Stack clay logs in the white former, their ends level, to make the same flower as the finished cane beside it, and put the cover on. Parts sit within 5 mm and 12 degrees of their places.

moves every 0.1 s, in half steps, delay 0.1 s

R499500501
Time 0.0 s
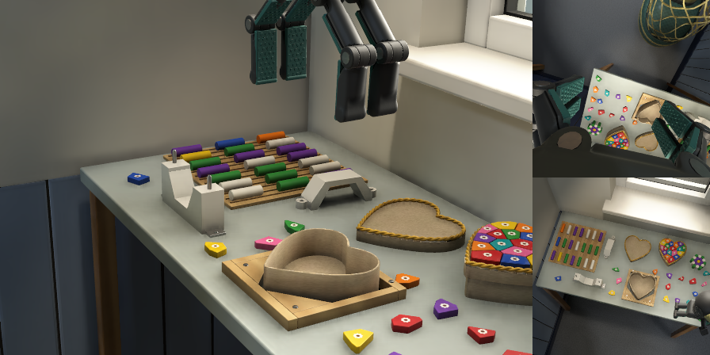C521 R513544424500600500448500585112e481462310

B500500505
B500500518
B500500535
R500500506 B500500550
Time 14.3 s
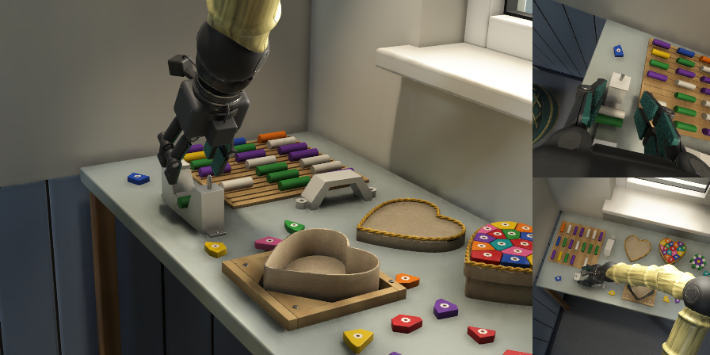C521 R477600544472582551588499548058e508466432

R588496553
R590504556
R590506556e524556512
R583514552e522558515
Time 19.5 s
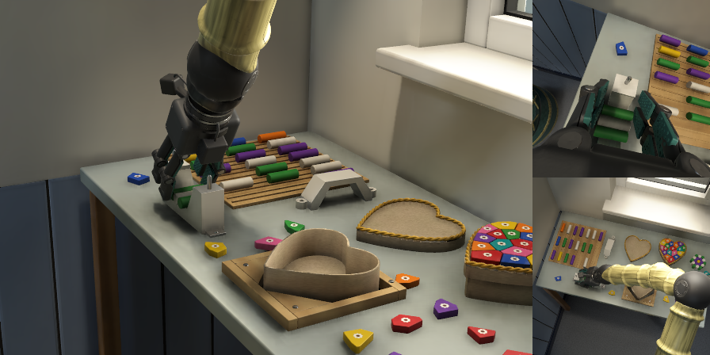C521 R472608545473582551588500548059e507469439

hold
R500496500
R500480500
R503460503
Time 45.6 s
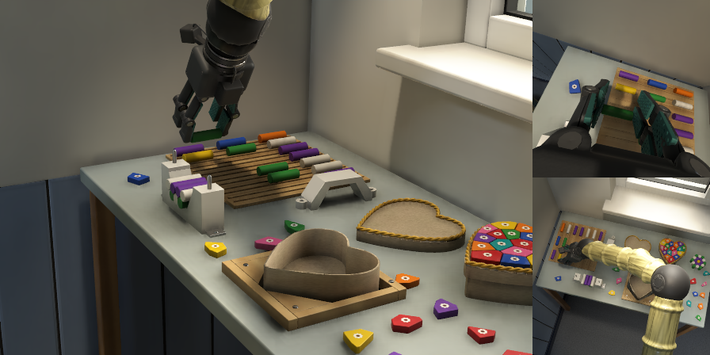C521 R476596576473582551587498549050e502472453

R500482398e518462418
R500490395e517468419
R500496395e515474420
R502506402497500500500e512482429
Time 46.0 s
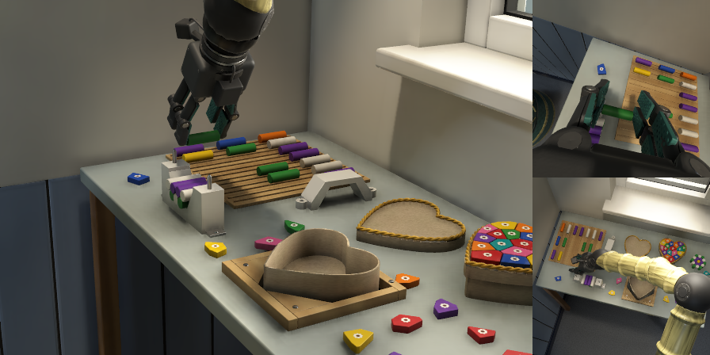C521 R477591554473582551587499549050e505463436

R501516415e511490442
R500524442e511502466
R501526470e511510488
R501520487e506508500
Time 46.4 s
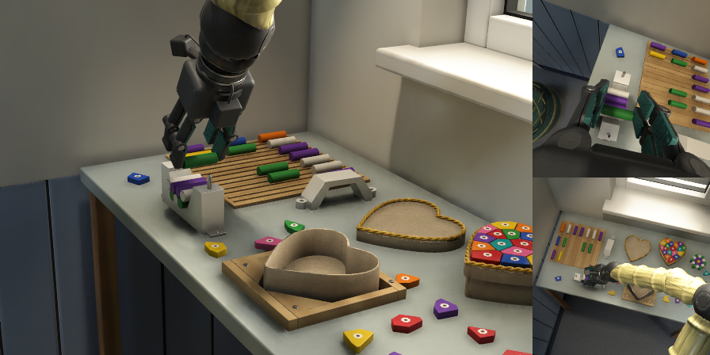C521 R477593537473582551587499549050e508461423

Re501502501
hold
hold
R500512500
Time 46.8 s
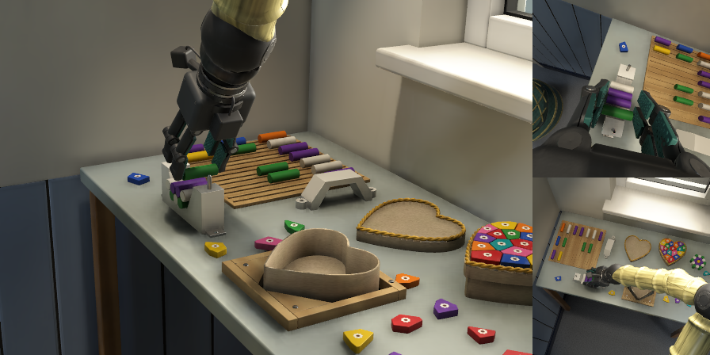C521 R478596535472582550587500549050e509462423

R503524500501500501500
R503524497
R501516496500500500510
R499506499500500500508
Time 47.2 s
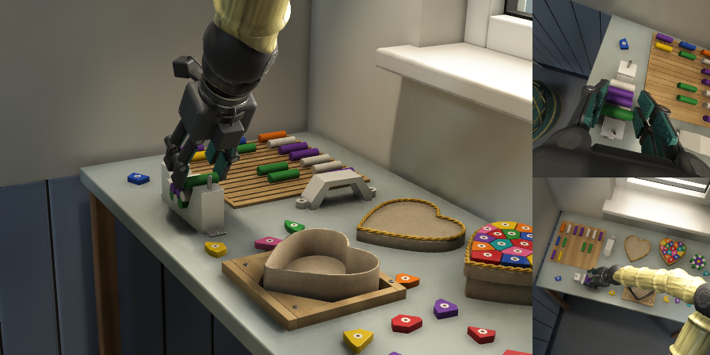C521 R478600535472582551587500549050e510465423

hold
hold
R500498500
R499480507
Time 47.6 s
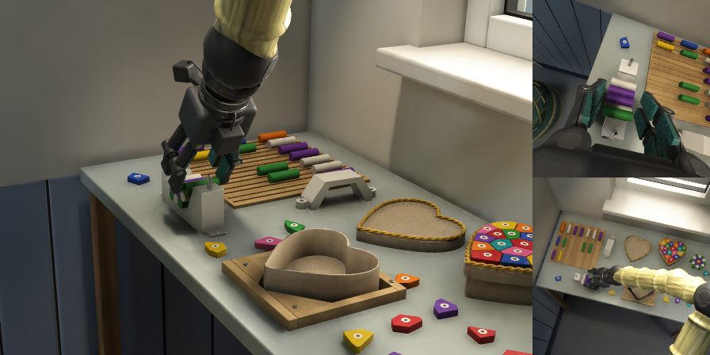C521 R478601535472582551587500549058e511466424

R496462518
R491458553
R485468585
R484480604
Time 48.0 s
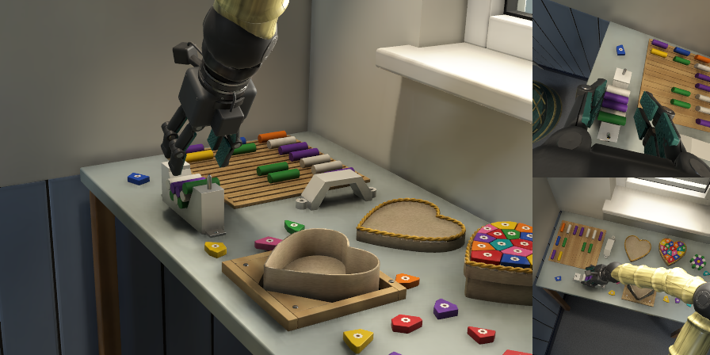C521 R477594540472582551587500549058e508463426

R484488606
R484490606e476520580
R483496608e476526580
R484502606e475530581
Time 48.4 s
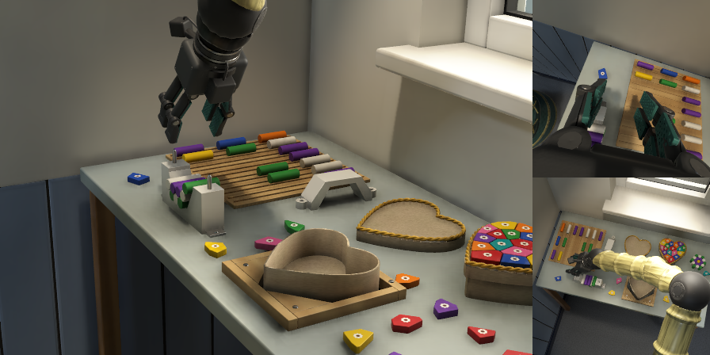C521 R474591562472582550587500549058e503464443

R484506606e472534581
R484514606e472542581
R485524602e472550581
R489538589e475554573
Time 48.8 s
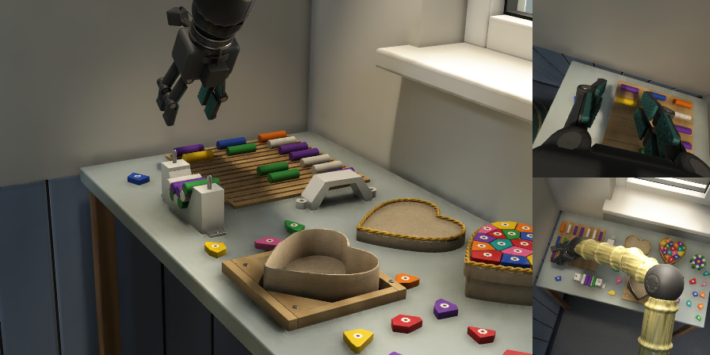C521 R470593585471582550587501549058e497472461

R490548571e480556561
R493548543e491548541
R498540520e499534521
R502522504501502499500e502518507
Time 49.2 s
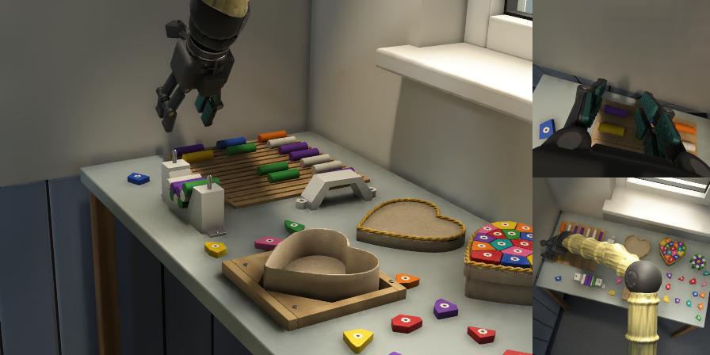C521 R468602601471582550587501549058e493483474

R501508499
hold
hold
R499518499500498500500
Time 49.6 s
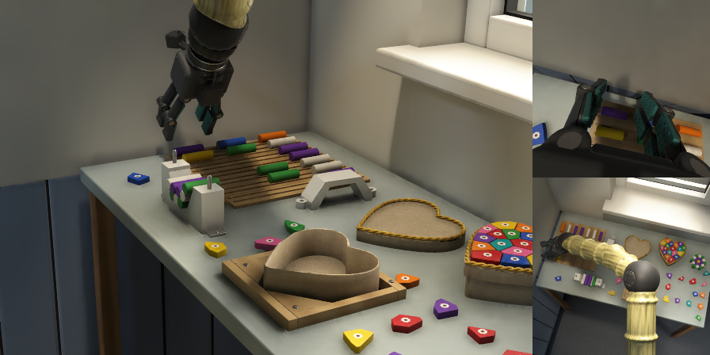C521 R468605601472582550587500548058e493486475

R497534497
R497534497
R499522499501500499500
hold
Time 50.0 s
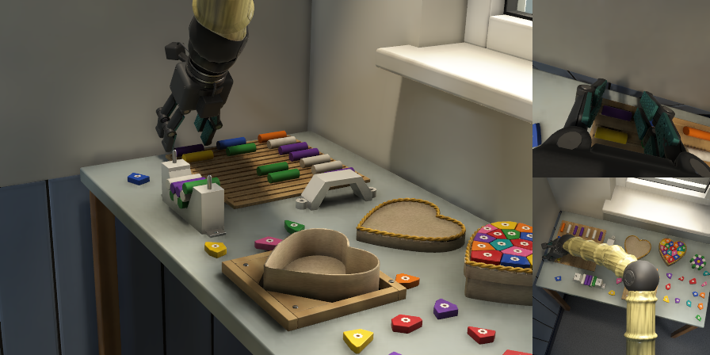C521 R467610601471582550587500549058e493489476

R500502500
hold
R500500500500500500491
hold
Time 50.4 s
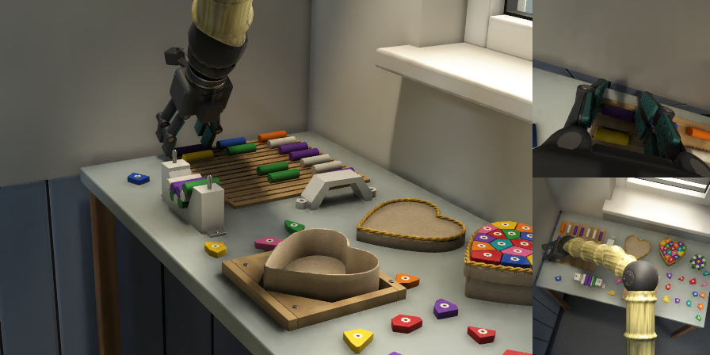C521 R467611601472582550587499549058e493490477

hold
R500500500500500500497
hold
hold
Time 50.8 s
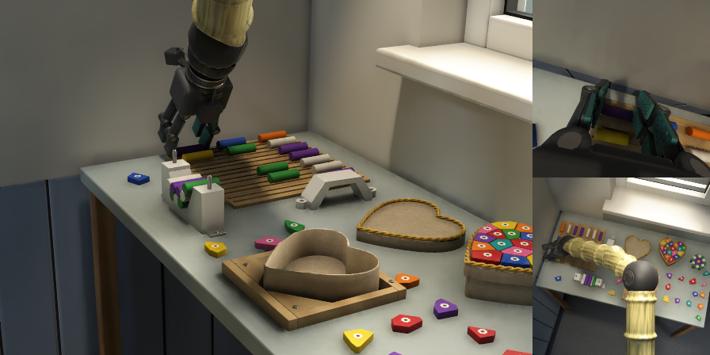C521 R467611601472582551587499549050e493490477

R499488499500500500496
R500466497500500500509
R501440484
R503420462
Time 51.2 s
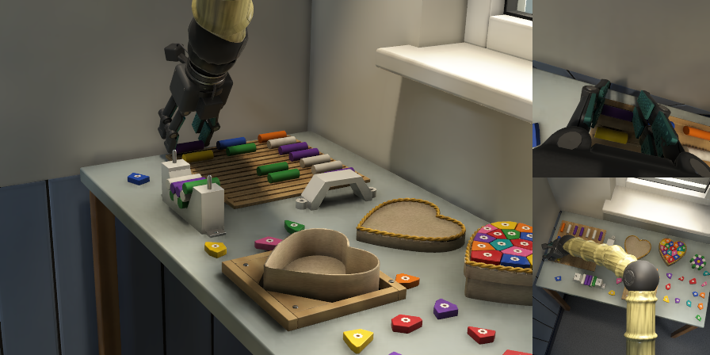C521 R468608601472582551587499549049e493488476

R507416438e515426435
R508430416
R510452402
R513468396
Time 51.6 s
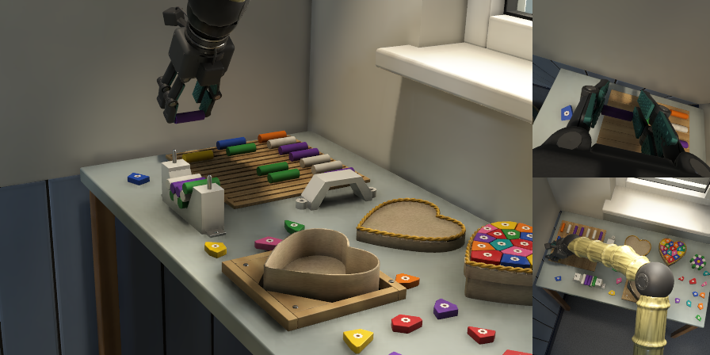C521 R469592588473581551587499549050e495472463

R513480391
R513486388
R513494388e528474410
R514500389
